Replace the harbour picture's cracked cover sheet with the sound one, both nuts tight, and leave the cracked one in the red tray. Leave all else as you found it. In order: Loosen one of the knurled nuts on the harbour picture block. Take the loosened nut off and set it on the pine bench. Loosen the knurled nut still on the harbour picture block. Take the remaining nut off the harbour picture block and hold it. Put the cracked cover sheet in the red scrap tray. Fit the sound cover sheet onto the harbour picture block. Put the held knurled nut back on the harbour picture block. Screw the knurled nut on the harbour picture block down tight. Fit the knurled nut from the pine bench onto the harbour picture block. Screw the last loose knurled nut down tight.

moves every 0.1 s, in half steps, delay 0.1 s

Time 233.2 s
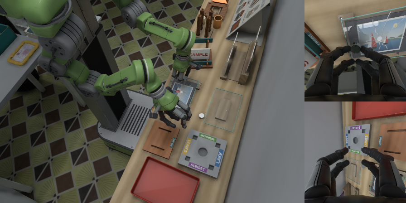C560 R508699341545582464422556529032t519476647i518525647m482524647r482476647e419690384 L514731417496600503444500417020t519518647i518482647m482491644r482509644e463676470

Rt500459501i500541501m500541501r500459501
Rt500438489i500563489m500564489r500436489 Lt500494498
Rt500442479i500560480m500560480r500439480
Rt500464480i500540480m500540480r500460480
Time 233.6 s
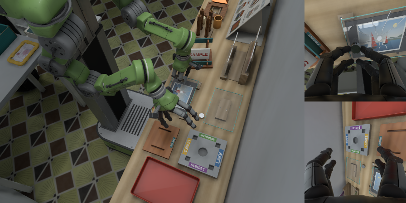C560 R508699341545582464422556529126t519415639i518584641m482584641r482416641e419690384 L514731417496600503444500417020t519518647i518482646m482490644r482510644e463676470

hold
hold
Rt500494494
Li500509497m500501499r500499499
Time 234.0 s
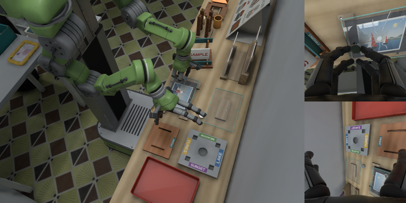C560 R508699341545582464422556529126t519399628i518602629m482602629r482398629e419690384 L514731417496600503444500417020t519518647i518482646m482490644r482510644e463676470

Rt500503502i500496502m500496502r500503502 L498496500t500492498i501511496m500503499r500497499
Rt500509508i500490506m500490506r500510506 L498490500
R499498504t500512509i500488507m500488507r500513508 L500482502t500492497i501512496m500503499r500497499e501498498
R499500513503500503500t500511509i500488508m500488507r500512508 L500464502t500493497i501511496m500500499r500500499e503498497
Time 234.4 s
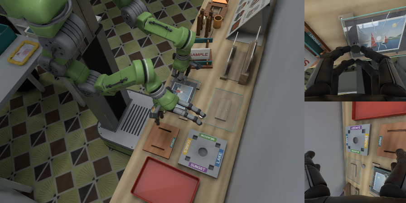C560 R508699341545582464422556529126t519407634i518593634m482594634r482407634e419691384 L514729417496600503444500417020t519518647i518482646m482493643r482507644e463675470

R502502528505500505500t500512508i500489508m500490507r500511507 L503444505500500498500t500495498i501508497m500498501r500502501e503494497
R506504552509500510500t500504503i500494504m500494504r500506504 L511424514501500494500t500496499i501507498m500496502r500504502
R507506576512500516500t500504503i500494504m500495504r500505504e510494498 L524416525501500487500t500494498i501509497m500499501r500501501e502484500
R510506598515500519500t500502501i500493503m500495503r500505503 L540418538503500479500t500493497i501510496m500501499r500499499
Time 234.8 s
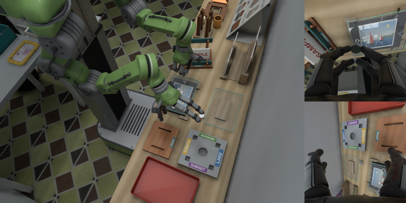C560 R509700351539587469419548532126t519416641i518584641m482584641r482416641e421688383 L517715420501600503444503417020t519519647i518482646m482490644r482510645e464673470

R514508614518500523500t500513505i500479508m500480507r500520507 L553430551503500470500t500493498i501509497
R515510620520498524500t500501500i500497501m500496502r500504502 L564446563504502464500t500494498i501509497m500500499r500500499
R515512620520498524500t500509504i500488505m500487505r500513505 L572464570503502460500t500492497i501512496m500502499r500498499
R515512620520500524500t500495498i500510496m500509496r500491496e546448512 L578476572504500456500t500491497i501513495m500503499r500497499e485552514
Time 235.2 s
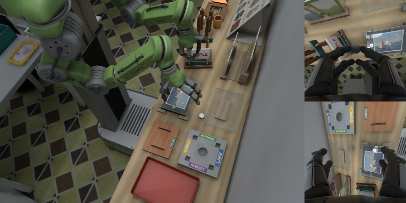C560 R512703376524595480412530537126t519423644i518572646m482573646r482427646e431682384 L531703432525597504446517418020t519518647i518482646m482492643r482508643e462677472

R515516618520500524500e545448516 L579484574504500456500t500490497i501514495m500504499r500496499
R514526612520498524500m500510496r500490496e547466518 L571486568505500460500i501515495m500504499r500496499e480546513
R512542604519498520500e529488512 L558490554504500466500i501514495m500503499r500497499e482536510
R510556586518500516500 L540490538502500475500t500492497i501512496m500501500r500499500
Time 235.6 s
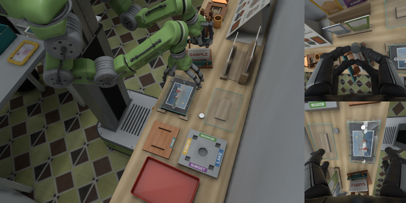C560 R515709400508599493408510539126t519419642i518580643m482582642r482419642e440674388 L547700445550586506453533418019t519518647i518483646m482493643r482507643e459686475

R507572566513500513500 L524494523502500483500t500494498i501509497m500498501r500502501
R506572542510500508500e516530509 L510496510t500495498i501507497m500496501r500504501e495504503
R502566524507500503500e502516501 L503500503501500496500t500496498i501506498m500495501r500505501e497506503
R498548511 Li501505498m500496501r500504501
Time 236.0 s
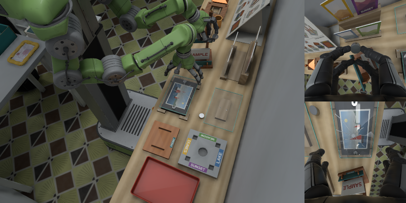C560 R516724410500600499408500539126t519419642i518581642m482582642r482419642e444678390 L551699449556582507455537419020t519518647i518482646m482490644r482510644e457688475

R499532502 L496498499t500494498i501509497m500501500r500499500
Lt500490497i501514495m500507497r500493497
R500504498 Lt500485495i501521492m500514494r500486494
Li501521491
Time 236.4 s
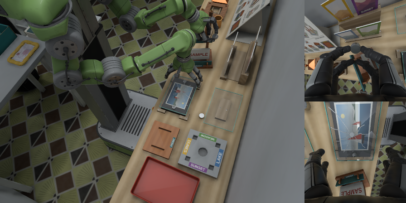C560 R516728411500600500408500539126t519419642i518581642m482582642r482419643e443680390 L550699449557582507455537419019t519517646i518483646m482494642r482506642e457688475

Lt500488495i501519492m500507497r500493497
Lt500490496i501515494m500503499r500497499
Lt500492497i501512496m500500501r500500501
Lt500493498i501510497m500498501r500502501
Lt500494498i502509497m500498501r500502501
R498500500 Lt500495498i502507498m500497501r500503501
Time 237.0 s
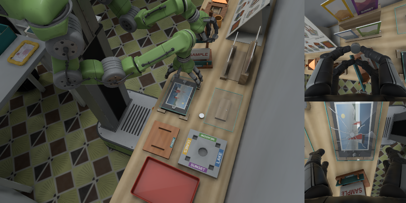C560 R516728411500600500408500539126t519419642i518581642m482582642r482419643e443680390 L550699449557582507456537419020t519518647i518483646m482492644r482508644e457688475

R498508499 Lt500496498i502506498m500496501r500504501
R498516499 Lt500496499i502505498m500496501r500504501
R500528498 Lt500495498i502507497m500499500r500501500
R500534498 Lt500491497i502512496m500505498r500495498
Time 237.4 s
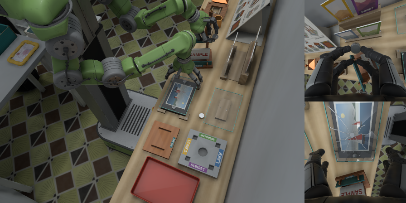C560 R516730410500600500408500539126t519419642i518581642m482582642r482419643e443681390 L550699449557582507455537419021t519519647i518482646m482489645r482511645e457688475

R498532499 Lt500488496i502516494m500509496r500491496
R498526499500500500500t500503502i500498501m500496502r500504502 Lt500487496i502518494m500510496r500490496
R498518500t500509504i500493504m500490504r500510504 Lt500488496i502517494m500506498r500494498
R498512500t500511504i500490504m500488504r500511504 Lt500490496i502515495m500503499r500497499
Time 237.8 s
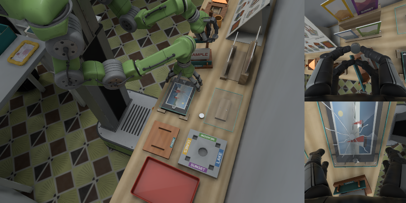C560 R517737410500600500408500539126t519421643i518580643m482580643r482421643e443684390 L550699449557582507455537419019t519517647i518483646m482494642r482506643e457688475

Rt500502501i500501500m500499500r500501500 Lt500492497i502512496m500500501r500501500
Rt500506503i500488504m500488505r500512505 Lt500495498i502509497m500497501r500503501
Rt500518505i500470507m500469507r500531507 Lt500496499i502507498m500495502r500504502
Rt500533506i500449505m500448505r500552505 Lt500496499i502505499m500495502r500505502
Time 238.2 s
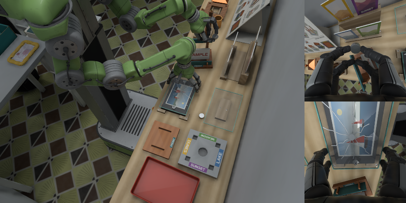C560 R517738410500600500408500539126t519428647i518573646m482572646r482428647e443684390 L550699449557582507455537419020t519518647i518483646m482492644r482508643e457688475

Rt500532505 Li502506498m500497501r500503501
Rt500530505i500455504m500452504r500549504 Li502506498
R498498499t500529505i500457505m500454505r500546505 Li502506498m500499500r500501500
R498492499t500528505i500458505m500456505r500545505 Li502506498
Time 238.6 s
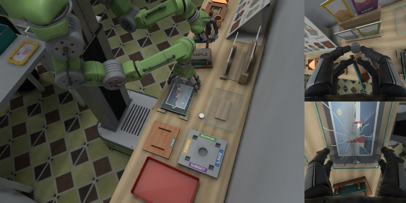C560 R517738410500600500408500539126t519429647i518571647m482571647r482429647e443684390 L550699449557582507455537419020t519519647i518482647m482488645r482512645e457688475

R498484500t500527505i500459505m500457505r500544505 Li502507498m500501500r500499500
R498476500i500460505m500458505r500543505 Lt500494498i502508497m500502499r500498499
R498472500 Li502508497r500497499
R498468500 Li502508497r500498499
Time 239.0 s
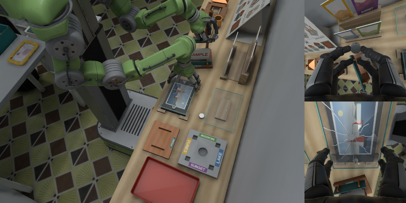C560 R516734410500600500408500539126t519429647i518571647m482571647r482429647e443683390 L550699449557582507455537419020t519519647i518482647m482489645r482511645e457688475

R499466496500502500500 Li502508498
R496470482500506500500 Li502508497
R494474464498512499500 Li502508497
R491466436497522497500 Li502508497
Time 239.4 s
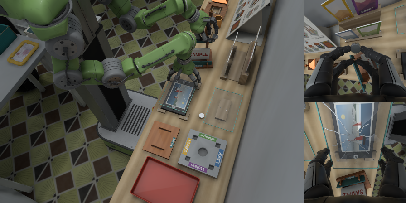C560 R516728408501600500409500542126t519429647i518571647m482571647r482429647e442680389 L550699449557582507455537419020t519518647i518483646m482490644r482510644e457688475

R488458411497532495500 Li502508497m500501500
R485462393498538492500 Lt500493498i502508497
R486472384498542492500 Li503508497
R486484378498544492500 Li503508497
